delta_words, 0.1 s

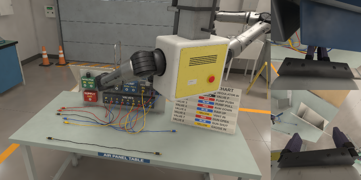R 500 303 1432, 0 100 0, 91 0 42, 94. L 133 630 1283, 2 99 10, 98 0 -18, 13. Base. Camera 828, 1 43 90, 100 -3 0

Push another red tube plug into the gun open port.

R right 0 L right 1 up 1 away 5 close 13 B500500500
